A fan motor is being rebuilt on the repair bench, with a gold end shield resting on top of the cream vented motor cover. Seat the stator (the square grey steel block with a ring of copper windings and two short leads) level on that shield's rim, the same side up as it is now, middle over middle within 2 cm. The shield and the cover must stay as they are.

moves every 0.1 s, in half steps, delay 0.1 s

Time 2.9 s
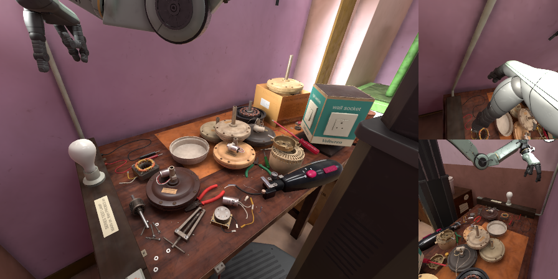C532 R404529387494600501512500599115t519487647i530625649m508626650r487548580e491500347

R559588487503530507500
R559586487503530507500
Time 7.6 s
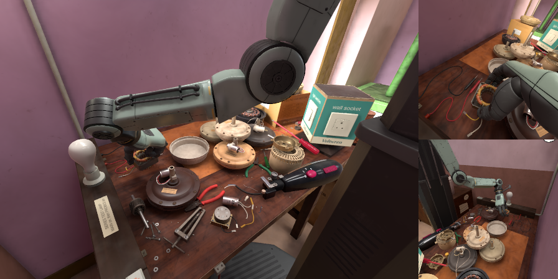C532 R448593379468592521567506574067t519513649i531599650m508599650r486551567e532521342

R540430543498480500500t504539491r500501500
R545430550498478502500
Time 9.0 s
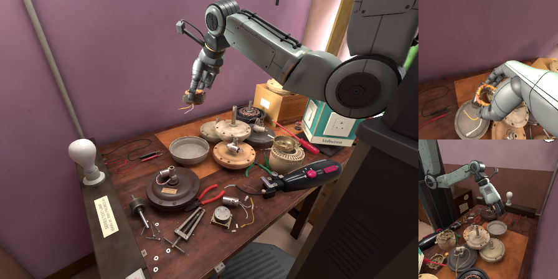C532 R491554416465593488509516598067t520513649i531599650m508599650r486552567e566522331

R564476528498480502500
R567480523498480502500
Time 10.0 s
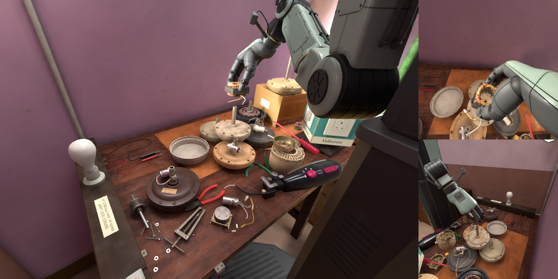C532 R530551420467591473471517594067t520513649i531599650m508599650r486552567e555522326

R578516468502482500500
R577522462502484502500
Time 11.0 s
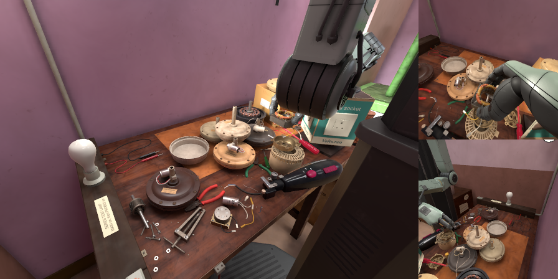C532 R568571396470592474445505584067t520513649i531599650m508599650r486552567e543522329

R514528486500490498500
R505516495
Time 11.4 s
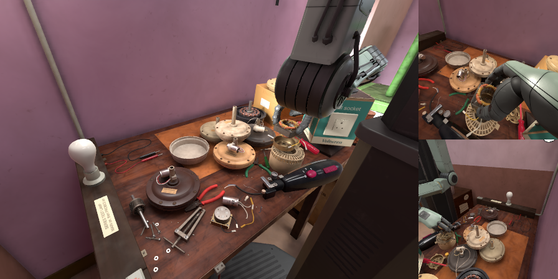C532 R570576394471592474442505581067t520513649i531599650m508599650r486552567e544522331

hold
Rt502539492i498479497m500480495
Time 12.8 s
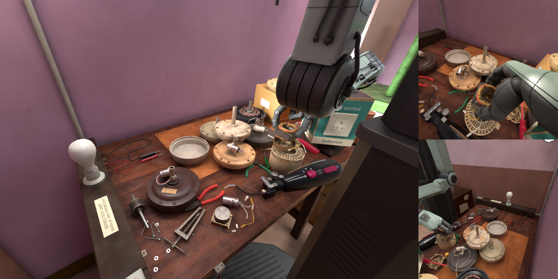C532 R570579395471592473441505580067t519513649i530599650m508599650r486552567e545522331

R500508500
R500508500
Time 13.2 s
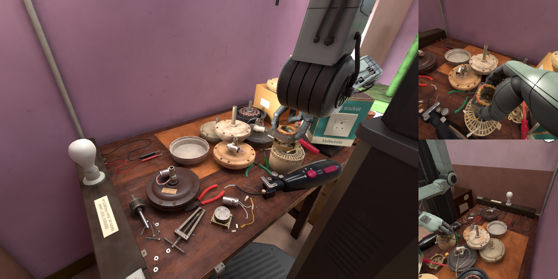C532 R570582395471592473441505580067t519513649i530599650m508599650r486552567e545522332

R500508500
R500508502
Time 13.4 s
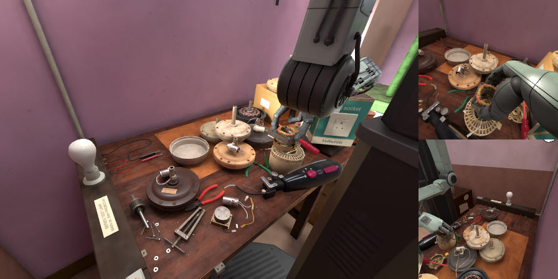C532 R570583395471592473441505580067t519513649i530599650m508599650r486552567e545522332

R499506504
R497504506
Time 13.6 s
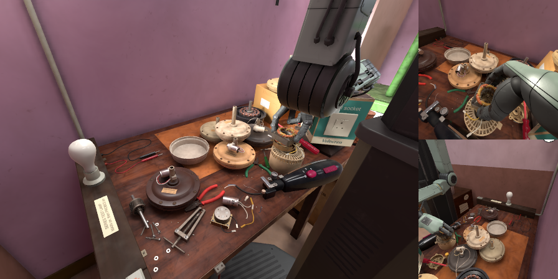C532 R570584395471592473441505580067t519513649i530599650m508599650r486552567e545522332

R495504503
R498506502
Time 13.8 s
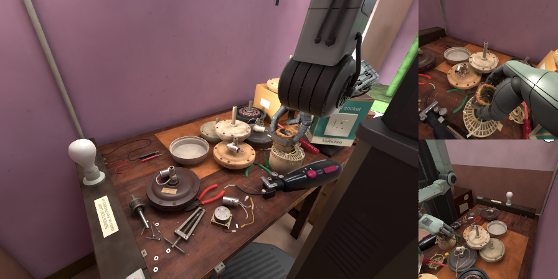C532 R569585396471592473441505580067t519513649i530599650m508599650r486552567e545522332

R500504502
hold
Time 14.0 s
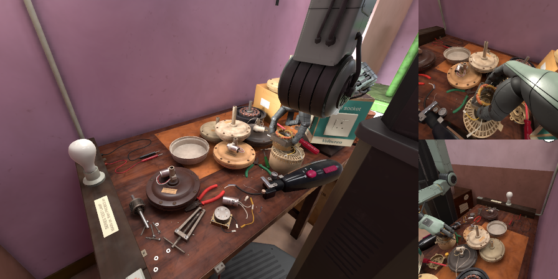C532 R569586396471592473441505580067t519513649i530599650m508599650r486552567e546522332

hold
hold
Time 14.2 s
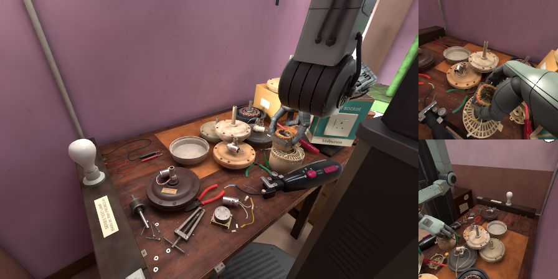C532 R569586396471592473441505580067t519513649i530599650m508599650r486552567e546522332

R500498498
hold
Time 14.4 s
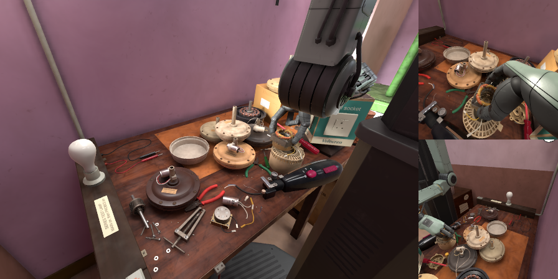C532 R569586396471592473441505580067t519513649i530599650m508599650r486552567e546522332

R500500500
Rt504539492
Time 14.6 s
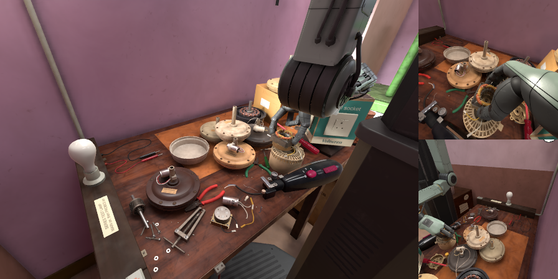C532 R569586396471592473441505580067t519513649i530599650m508599650r486552567e546522332

hold
hold
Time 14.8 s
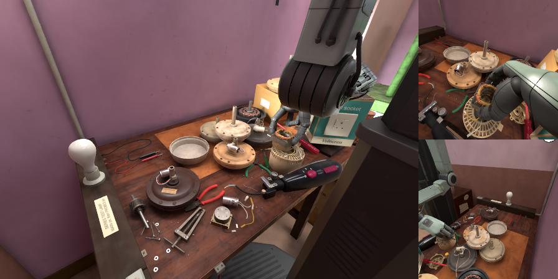C532 R569586396471592473441505580067t520513649i530599650m508599650r486552567e546522332

R500500500t503532495i499484498m500484497
R500504500t501512499i500494500m500494499
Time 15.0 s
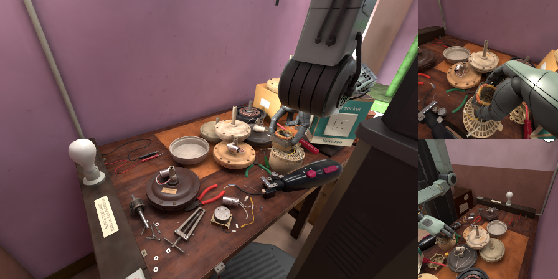C532 R569587396471592473441505580067t520513649i530599650m508599650r486552567e546522332

Rt499500500i500501500m500501500
R500500498t499500500
R500496498t499500500m500501500
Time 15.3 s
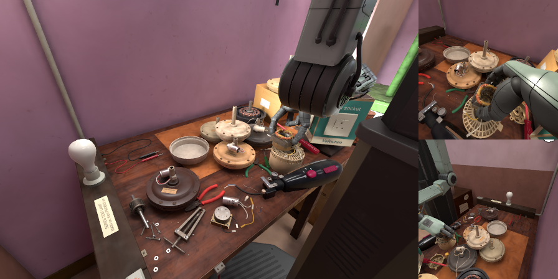C532 R569587396471592473441505580070t520511649i531600650m508600650r486552567e546522332

R500490500t499500500i500501500
R500478502t500498500i500502500m500502500
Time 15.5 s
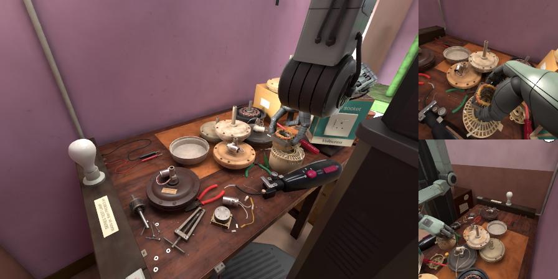C532 R569586396471592473441505580071t519510649i530601650m508601650r486552567e546522332

R500466502t500494500i500506500m500506500r500499503
R499456504t500492500i500509500m500509500r501497507
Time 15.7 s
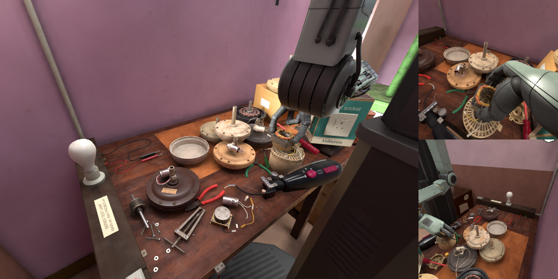C532 R569583396471592473441505580073t519510649i530602650m508602650r486552567e545522331

R499448508t500491500i500511500m500510500r501497508
R500444512t500491500i500511500m500511500r500498508
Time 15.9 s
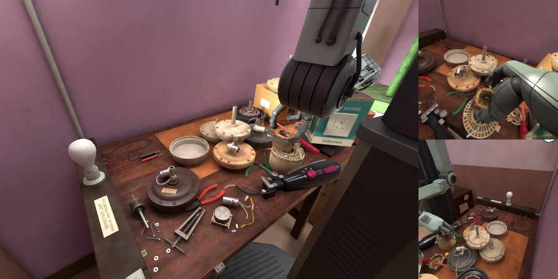C532 R569578397471592473441505581085t519504649i530608650m508608650r486549572e546522331

R502446514t500491500i500510500m500511500r500500505
R502454514t500492500i500507500m500508500r500500504
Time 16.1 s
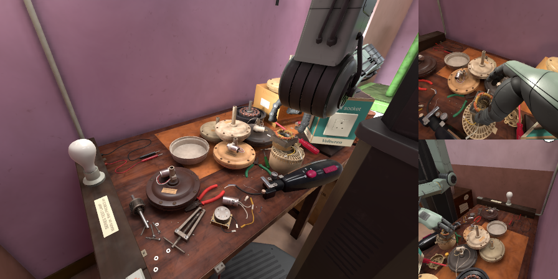C532 R569573398471592473441505580094t519500649i531614650m508613650r487548576e546522332

R500464514m500504500
R500478510i500499500m499500500
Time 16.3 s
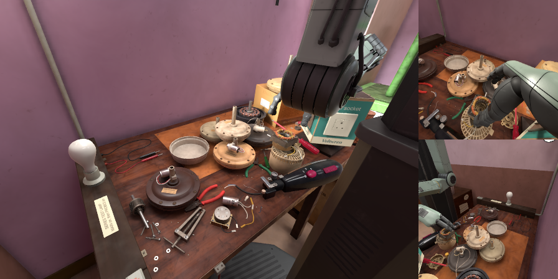C532 R570567400471592473441505580108t519493649i531621650m508621650r487548579e548523333

R499488504m500499500
R500494502
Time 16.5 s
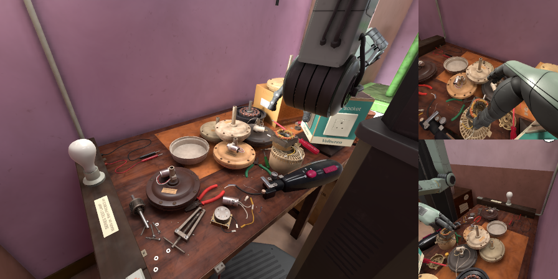C532 R569565400471592473441505580109t519492649i531620650m508621650r487548580e548523333

hold
hold
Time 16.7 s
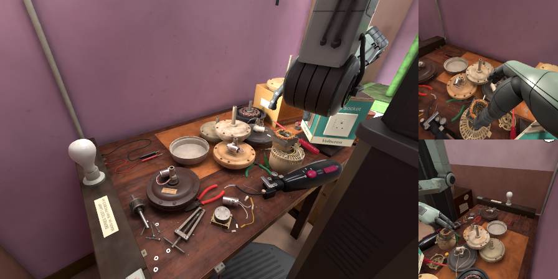C532 R569564401471592473441505580109t519492649i531619650m508620650r487548580e548523334

hold
hold
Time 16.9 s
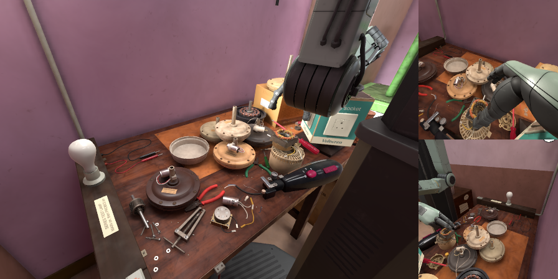C532 R569564401471592473441505580109t519492649i531619650m508620650r487548580e548523334

hold
hold
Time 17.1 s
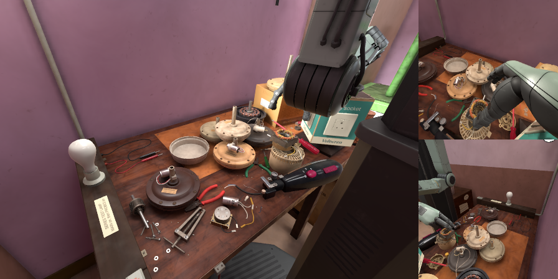C532 R569564401471592473441505580109t519492649i531619650m508620650r487548580e548523334

hold
hold
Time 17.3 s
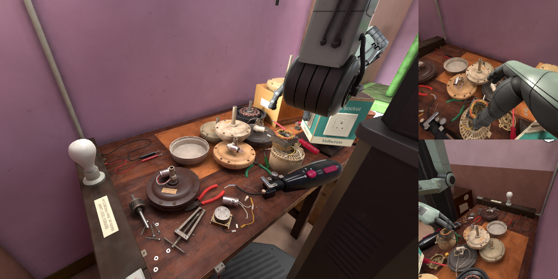C532 R569564401471592473441505580109t519492649i531619650m508620650r487548580e548523334

hold
hold
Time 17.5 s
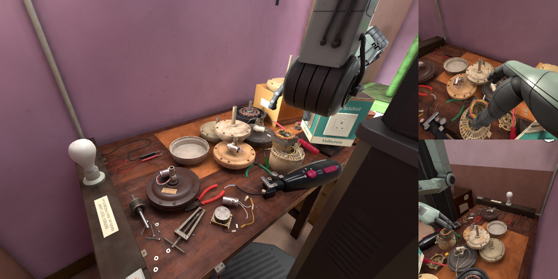C532 R569564401471592473441505580109t519492649i531619650m508620650r487548580e548523334

done
